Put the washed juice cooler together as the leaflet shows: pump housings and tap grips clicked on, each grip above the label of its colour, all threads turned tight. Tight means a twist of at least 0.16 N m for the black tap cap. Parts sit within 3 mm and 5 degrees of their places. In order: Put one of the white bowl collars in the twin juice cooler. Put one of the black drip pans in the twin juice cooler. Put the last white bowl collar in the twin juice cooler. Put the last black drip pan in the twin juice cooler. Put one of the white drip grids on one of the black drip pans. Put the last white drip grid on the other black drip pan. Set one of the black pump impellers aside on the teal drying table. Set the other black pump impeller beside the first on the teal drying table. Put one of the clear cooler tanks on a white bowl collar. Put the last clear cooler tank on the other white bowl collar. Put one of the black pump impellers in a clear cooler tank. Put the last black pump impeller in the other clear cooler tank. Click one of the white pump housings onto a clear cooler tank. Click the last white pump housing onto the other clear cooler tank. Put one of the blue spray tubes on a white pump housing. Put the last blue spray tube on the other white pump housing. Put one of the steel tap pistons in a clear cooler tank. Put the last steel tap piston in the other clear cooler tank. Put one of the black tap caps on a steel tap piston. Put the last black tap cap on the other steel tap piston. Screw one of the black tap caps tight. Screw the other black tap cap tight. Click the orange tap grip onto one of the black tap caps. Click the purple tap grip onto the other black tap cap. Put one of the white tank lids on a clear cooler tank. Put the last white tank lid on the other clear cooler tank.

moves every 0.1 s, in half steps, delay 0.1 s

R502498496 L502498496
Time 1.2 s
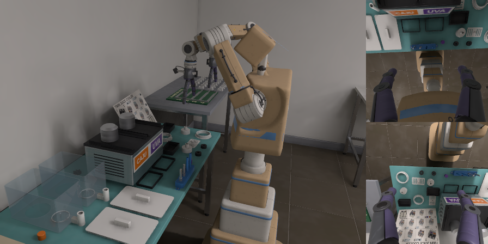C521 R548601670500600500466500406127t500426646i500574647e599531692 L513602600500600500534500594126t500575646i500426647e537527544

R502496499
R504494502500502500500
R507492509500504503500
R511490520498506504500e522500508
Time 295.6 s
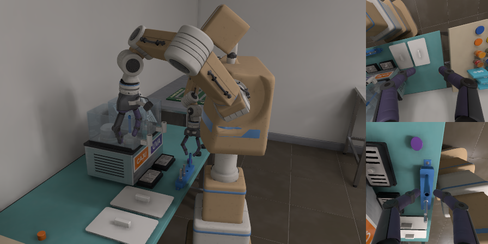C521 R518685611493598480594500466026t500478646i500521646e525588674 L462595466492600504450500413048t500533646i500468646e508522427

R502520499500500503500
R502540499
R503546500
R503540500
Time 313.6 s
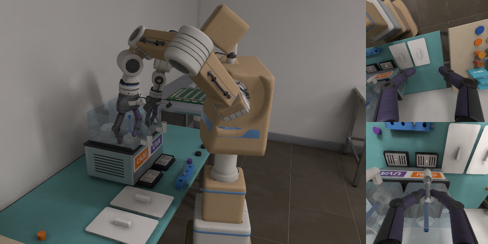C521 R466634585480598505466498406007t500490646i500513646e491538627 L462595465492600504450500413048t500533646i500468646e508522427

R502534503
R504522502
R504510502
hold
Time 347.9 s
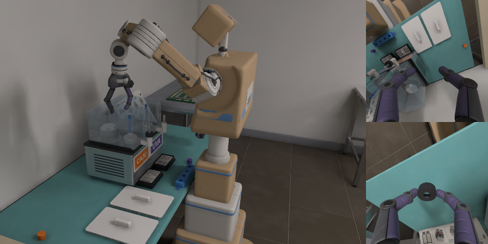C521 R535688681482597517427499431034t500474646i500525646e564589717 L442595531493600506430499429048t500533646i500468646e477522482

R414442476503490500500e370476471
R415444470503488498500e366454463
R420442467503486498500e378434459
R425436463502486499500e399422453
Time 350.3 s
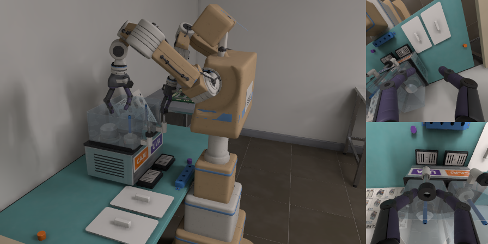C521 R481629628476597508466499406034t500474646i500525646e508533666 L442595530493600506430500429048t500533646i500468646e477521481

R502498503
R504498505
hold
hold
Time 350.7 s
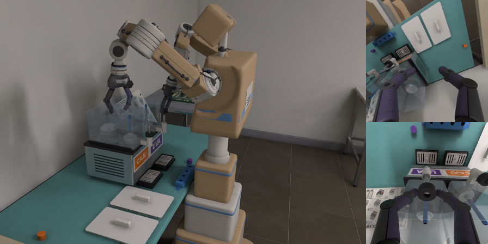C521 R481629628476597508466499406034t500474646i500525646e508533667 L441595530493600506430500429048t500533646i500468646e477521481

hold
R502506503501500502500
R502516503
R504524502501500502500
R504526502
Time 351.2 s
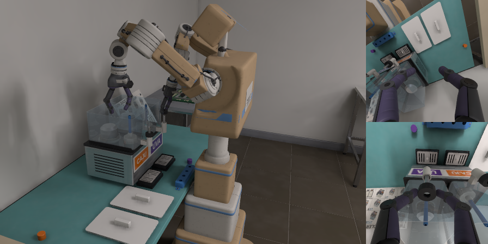C521 R481631628475597508466499406034t500474646i500525646e507534666 L441595530493600506430500429048t500533646i500468646e477521481

R504528502
R503530500
R502534503
R502538503
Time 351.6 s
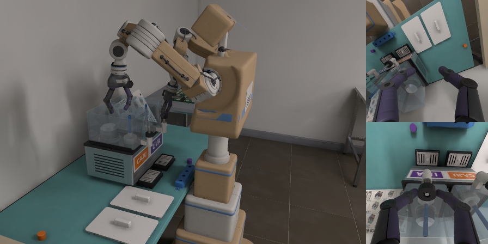C521 R481638628475597509466500406034t500474646i500525646e504539665 L441595530493600506430500429048t500533646i500468646e477521481

R504532502
R503520500
R503510500
hold
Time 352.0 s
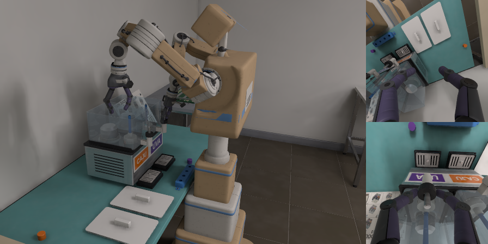C521 R481645628475597509466500406034t500474646i500525646e502545664 L441595530493600506430500429048t500533646i500468646e477521481

hold
Rt500513496i500482494
Rt500504499i500494499
Rt500499500i500501500
Rt500497500i500503500
Rt500495500i500505500
Rt500493500i500507500
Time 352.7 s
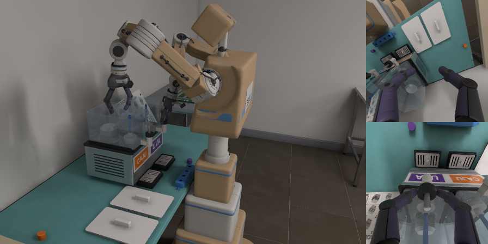C521 R481645628475596509466500406040t500472646i500527647e502545664 L441595530493600506430500429048t500533646i500468646e477521481

Rt500495500i500505500
hold
hold
hold
R504470502t500502500i500496500e510474500 L511502527
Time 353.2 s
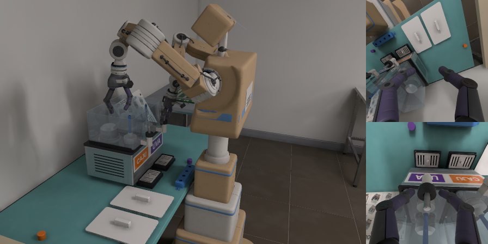C521 R481645628475596509466500406050t500466646i500533647e502545664 L441595530493600506430500429048t500533646i500468646e477521481

R504442502500498500500t500506499i500491498 L521510552500496500500
R504434502500492500500t500502500i500497500 L535528569501482502500
R502440503500482500500t500499500i500502500 L543544576504466505500
R502460503500460500500i500505501 L551556577506452508500
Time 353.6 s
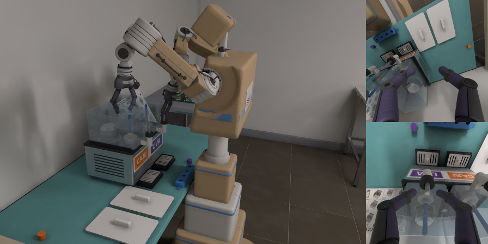C521 R481635628475596507470499405042t500470645i500528646e505538666 L446600542492600505437499423048t500533646i500468646e474521487

R502486503500440500500 L553560573506446508500e468504569
R502498503501432502500 L551560574506442508500e471500592
R504498505501432502500 L552560579505438509500e475502617
R504496505500442503500 L550556583503436510500e483510639
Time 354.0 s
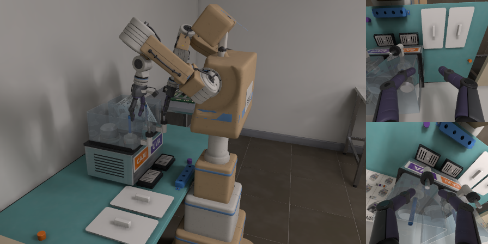C521 R481632629473596497513500401048t500467646i500532647e509535674 L456613557484599503472499404048t500533646i500468646e467521503

R502498503498454501500 L546554586503436510500e496518649
R503498500500474500500 L534550588503440510500e508528645
L527548586502444509500
L519542569502452509500
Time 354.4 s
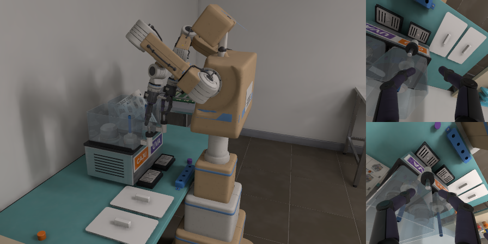C521 R482631629475596489540500408048t500467646i500532647e512537681 L464625576477597494518499402048t500533646i500468646e467525534

R502498499 L510538548501462507500
L505520522501480504500
L501506504
L500498497
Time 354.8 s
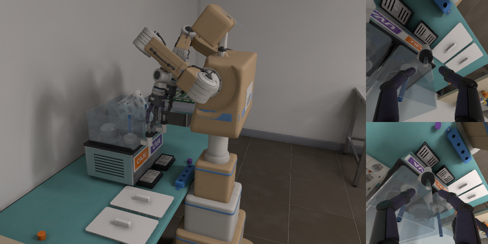C521 R482631629475596489540500408048t500467646i500532647e512537681 L466632585475596488540499408048t500533646i500468646e470532552

hold
hold
hold
R502498496
L499498498
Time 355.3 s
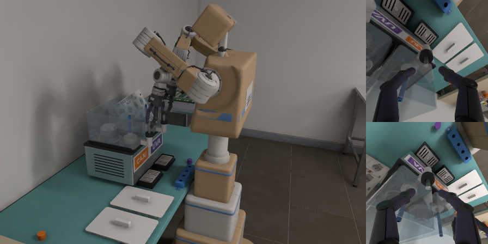C521 R482631629475596489540500408048t500467646i500532647e512537681 L466632585475596489539500408048t500533646i500468646e470532552

hold
hold
hold
R502516496 L503516498
R502536496 L504536499
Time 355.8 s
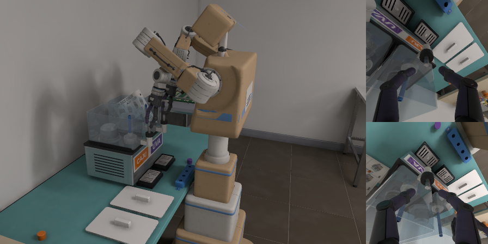C521 R481632629475596489540500408048t500467646i500532647e512537681 L465632585475596489539500408048t500533646i500468646e470532552

R500542497 L504542499
R500538497 L502538499
R503538498 L502536499
R503534498e490526497 L503534498e497522512
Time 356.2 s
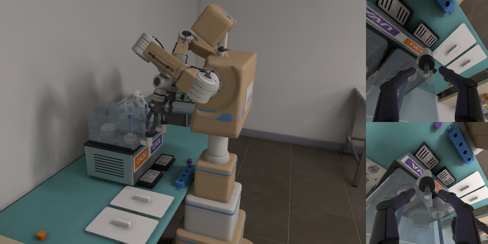C521 R481640629475596489540500408048t500467646i500532647e508544680 L466640585475596489540500408048t500533646i500468646e468539555

R502520499e494514499 L503520498
hold
hold
R503498498
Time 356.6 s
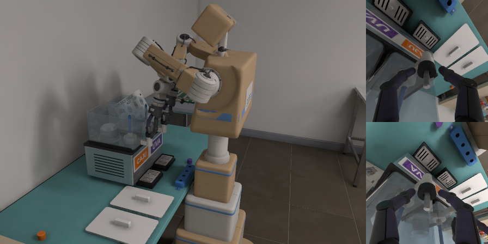C521 R481645629475596489540500408048t500467646i500532647e507547680 L466645585475596489539500408048t500533646i500468646e468541557

Rt500504500i500495500 L502498499t500495500i500505500
hold
R502496499500504500500t500504500i500495500 L503498498500504500500t500495500
R500496497500520500500t500504500i500496500 L502498496500520500500t500499500i500501500
R502498496500542500500t500502500i500496499 L502498496500542500500t500493498i500510498
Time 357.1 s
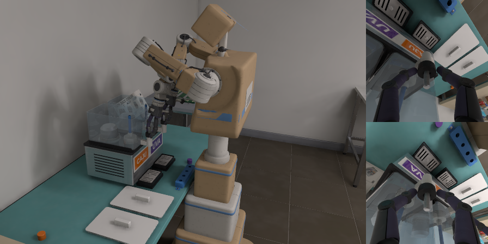C521 R481645629475596489539500408040t500471646i500527647e507547680 L466645585475596489538500408039t500528646i500472646e468542557

R502498493501574502500t500510498i500484496 L501498494502574499500t500485495i500522493
R502498493501602502500t500516494i500474490e472492417 L502498493502604499500t500478492i500530488
R499498493501618502500t500516495 L501498492501618502500t500481494i500526490
R499498493500620500500i500476492 L499498493500618500500t500483495i500524492e467492429
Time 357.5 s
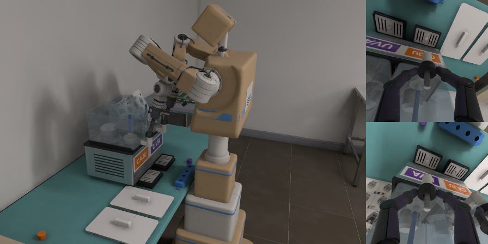C521 R481645628472596503488500401035t500474645i500525646e502546668 L466645585473596504487500401033t500525645i500476646e465539551

R499498493500618500500t500514496i500479493e488496428 L498498494500616500500t500486496i500521493
R499496496500610500500t500513496i500480494 L499498496500610500500t500488497i500519494
R500496497501570502500i500481494 L500498497500570500500t500489497i500517495
R502498499500524500500t500512497i500482495 L502498499500524500500t500490498i500515496
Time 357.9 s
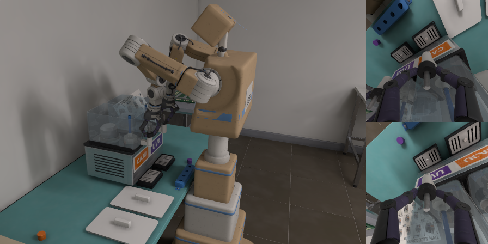C521 R481645628485596523417501444034t500474645i500524646e499546653 L466646584485596523417500445033t500525645i500475646e458539535

Rt500511497i500483495 Lt500492498i500514496
R504496502i500484495 Lt500493498i500512497
Rt500508498i500488497 Lt500495499i500509498
R503498500501498502500t500502499i500496499 L503498500500496500500t500498499i500503499
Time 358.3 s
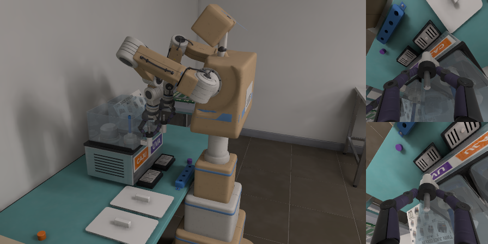C521 R481645628488596525411501453034t500474645i500525646e499547652 L466645584488596525411500454034t500525646i500475646e457539532

R503498500501490502500t500499500i500501500 L503498500500488500500t500501500i500499500
R504498502500462500500t500497500i500503500e504486512 L504498502500462500500t500503500i500497500
R505498503499432498500i500503500 L505498503500434500500t500503500i500497500
R505498503500406500500t500498500 L505498506500406500500e529494569
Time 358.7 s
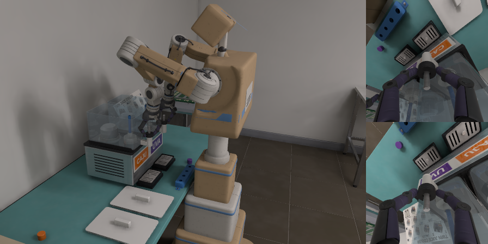C521 R481645628484596524418501443038t500472646i500526647e500546652 L466646584485596523418501443037t500527646i500473646e458539535

R505498506498390501500i500502500 L505498506500390500500e537498578
R505496506498386501500 L504496505498386501500t500501500e533506571
R504496505500388500500 L504496505498386501500t500501500
R502498503500396500500i500501500 L502498503500396500500
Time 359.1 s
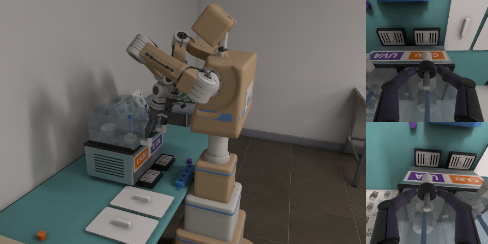C521 R481645628472596506480500402042t500470646i500529647e502543664 L466645585473596506480501402042t500529646i500471646e465539550

R501498502500414500500 L501498502500416500500e504530525
R500498500500450500500 L502498499500452500500
L503498498501482502500
R502496496
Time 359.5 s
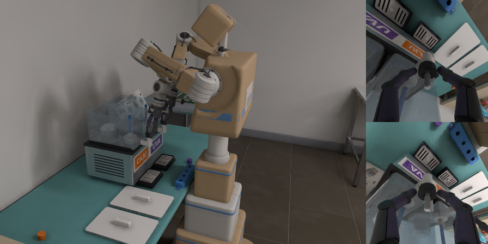C521 R481646629474596489539500408043t500470646i500529647e507545678 L466645585475596490539500408042t500530646i500471646e466543555

hold
hold
R502498499
Rt500504500i500495500 Lt500498500i500504500
L500498497500502500500t500487497i500519495
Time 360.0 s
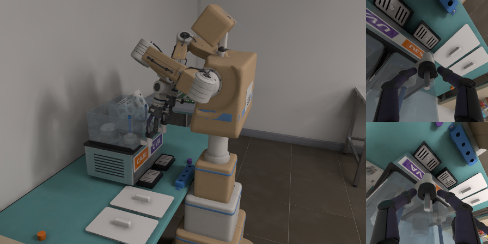C521 R481645629474596489540500408043t500470646i500529647e507545678 L466645585474596490540501408042t500530646i500471646e467543556

R503498498500512500500t500501500i500499500 L502498496500512500500t500497499i500505499
R503498498500530500500t500506498i500490497e491494476 L502498496500530500500t500487496i500518494
R502498496500558500500t500514496i500478493 L502498496500558500500t500481494i500527490
R502498493502592499500t500520493i500470488 L502498493500590500500t500482494i500526490
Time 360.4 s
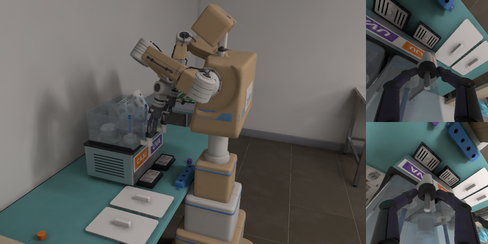C521 R481646629473596493525500403036t500474645i500526646e506544676 L466646585473596494524500403034t500526645i500476646e466543555

R501496492502612499500t500517494i500472489 L501496492500610500500i500524491
R498496491501618502500i500474490e480502417 L499496493500618500500t500484495i500522492
R498496494501616502500t500515495i500477492e485506430 L498498494500618500500t500486496i500520493
R499496496501616502500t500514496i500479493 L498496494500616500500i500519494
